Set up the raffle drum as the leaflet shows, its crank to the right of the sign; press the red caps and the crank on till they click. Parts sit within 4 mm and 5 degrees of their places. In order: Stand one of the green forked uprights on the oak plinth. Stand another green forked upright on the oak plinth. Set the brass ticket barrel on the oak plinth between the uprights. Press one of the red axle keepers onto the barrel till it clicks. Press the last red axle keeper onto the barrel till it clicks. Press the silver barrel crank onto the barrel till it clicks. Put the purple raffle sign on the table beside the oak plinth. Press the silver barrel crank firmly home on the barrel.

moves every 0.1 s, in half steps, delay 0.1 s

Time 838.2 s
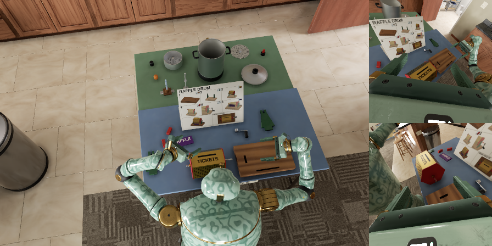C562 R586881412410543507511507599110e647910359 L492833401564548560573486433110e406858373

hold
B501496500
B502485499
R503500500 L503498500 B505471498
B507457497
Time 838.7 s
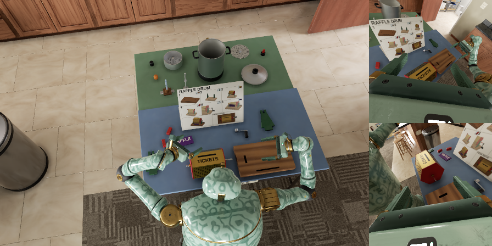C562 R592881413410543507511507599110e653910361 L497833403564548560573486433110e412858375

B509448497
B510442497
B510442496
B509445496
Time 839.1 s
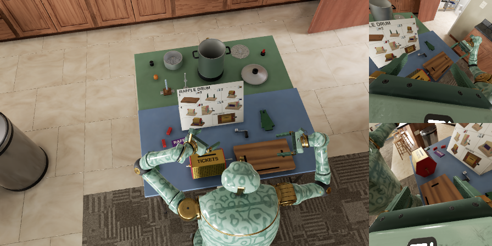C562 R620881421410543508512507599110e676910367 L525833412565548559572486432110e435858383

B507453497
B506464498
L495500496 B504477498
hold
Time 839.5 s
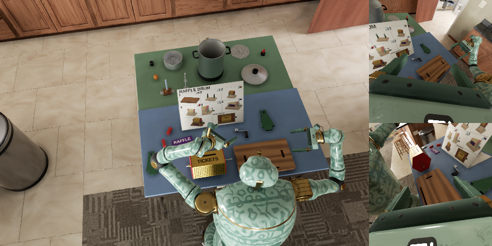C562 R634881425410543508513507599110e692910371 L539833417565548559572487432110e451858389

hold
hold
hold
hold
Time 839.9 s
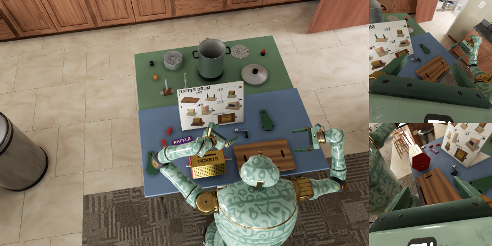C562 R633881425410543509513507599110e692910371 L538833416565548559572486432110e451858389

hold
hold
R494512522495510494460
R490526547490520487460
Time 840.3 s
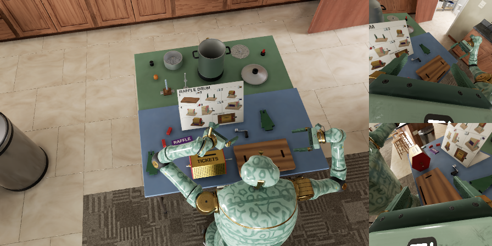C562 R632883428412546512518509598089e693909372 L538833416565548559572486432110e451858389

R485538571485528483463
R483544587483534480500
R479552603479542475500e498470548
R478558611480546473500e489470566
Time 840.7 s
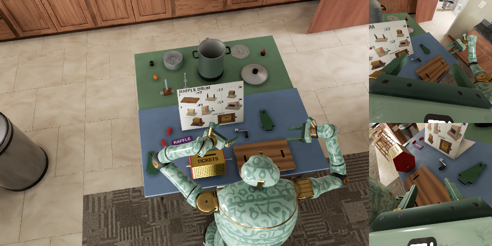C562 R628893447425561525544518588068e693904379 L538833416565548559572487432110e451858389

R477560614479548471500e477474577
R479560613479548471500e461480586
R479560613479548471500e446486592
R479560613479550471500e434486596
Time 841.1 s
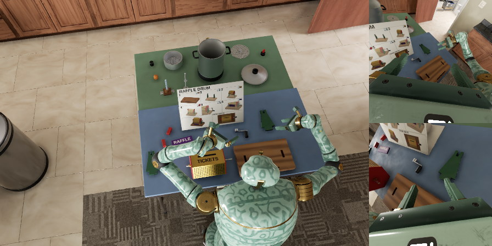C562 R624904468446577534570519569068e686899396 L538833416565548559572487432110e451858389

R479560613477550469500
R478556608477548469500e419462592
R479552603480546470500e417446583
R483548595483544473500e413442574
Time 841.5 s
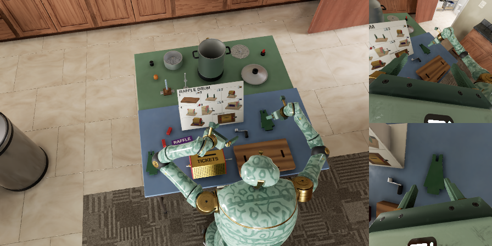C562 R619917491476591532592511538068e669892416 L538833416565548559572487432110e451858389

R488540578486536478500e415444563
R489534563489528481500e418452548
R493534545493520488500e434470532
R495540531497514492500e450488520
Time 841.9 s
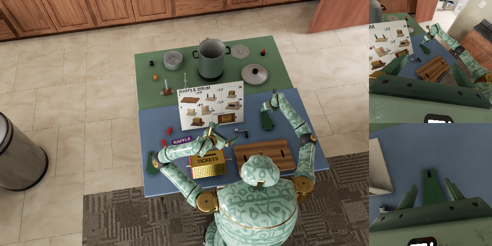C562 R616926505494596526599502517068e652882426 L538833416565548559572486432110e451858389

R499542518499506496500e472500509
R499536508
R500520503
hold
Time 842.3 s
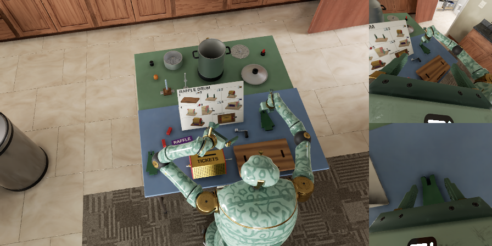C562 R616934508496597525599500514068e647883427 L538833416565548559572486432110e451858389

hold
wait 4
R502496499
hold
hold
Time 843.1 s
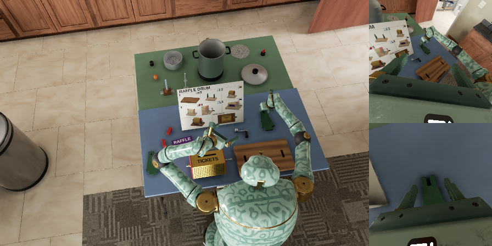C562 R616933508496597526599500514068e648883427 L538833416565548559572486432110e451858389

hold
R492518503
R486536508
R489540508
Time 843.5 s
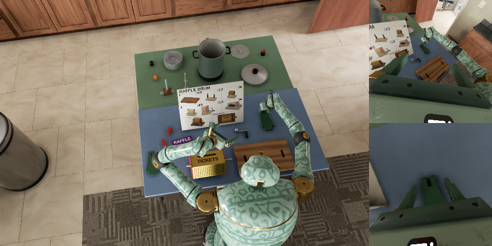C562 R615937508496597525599500514068e645885428 L538833416565548559572486432110e451858389

R496530505
R501516502
R500504500
hold
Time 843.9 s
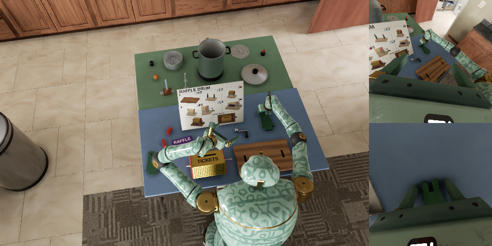C562 R614941509496597526599500514068e643886428 L538833416565548559572486432110e451858389

hold
R499502498500500500460
R499502498500500500460
R502500499500500500460
R504500499500500500490
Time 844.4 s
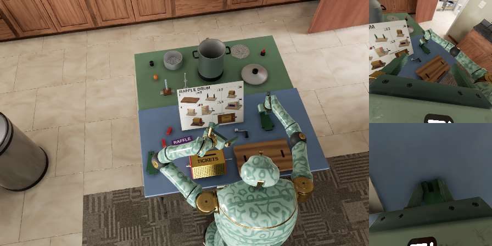C562 R614941509496597525599501514039e643886428 L538833416565548559572486432110e451858389

R503490500502500499490
R500472500502500499490
R500452500
R502442499
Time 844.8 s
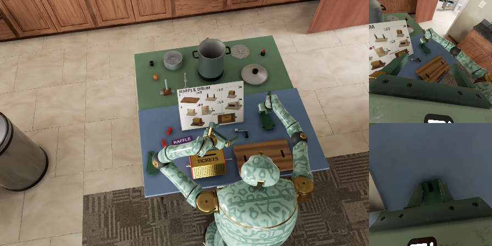C562 R614936510496596526599500514039e644884428 L538833416565548559572486432110e451858389

R500452497
R499474498
hold
hold
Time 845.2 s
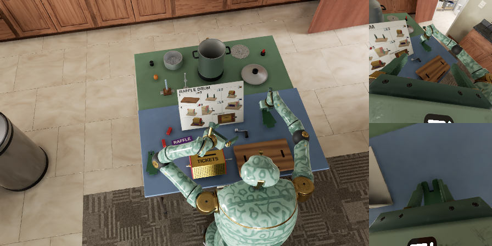C562 R614930509496596526599500514039e645881429 L538833416565548559572486432110e451858389

hold
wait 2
R504490489502496503500
R507478480507492510500
R514466465511486519500
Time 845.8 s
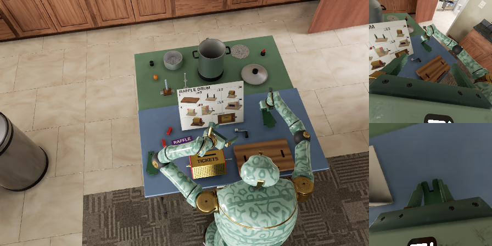C562 R615927507491595530598504518039e650882427 L538833416565548559572486432110e451858389

R516454451516480525500
R519442439521474532500
R522432429525468537500
R522432422526466538500
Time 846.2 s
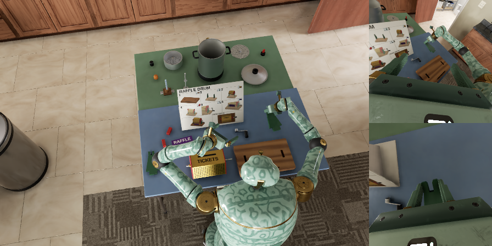C562 R619917496467586539591519536039e674886414 L538833416565548559572486432110e451858389

R519436421529466539500
R516442421529466539500
R515444419527464540500e565512407
R515448419528464541500e555508407
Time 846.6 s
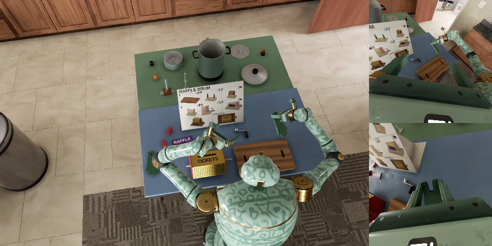C562 R623903477433561542569532565039e691889395 L538833416565548559572486432110e451858389

R515450422530466540500
R515452419530466540500
R517450418529466539500
R517452418529466539500e521500435
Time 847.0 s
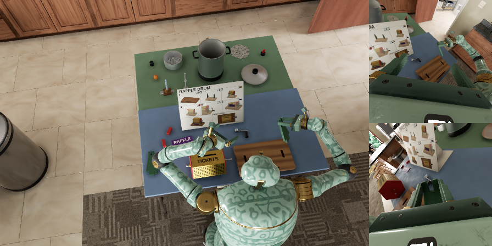C562 R626894462413535534546532583039e700887377 L538833416565548559572486432110e451858389

R514454418530466540500e506532448
R513462416531466542500
R514468418530466540500
R512476422527468537500
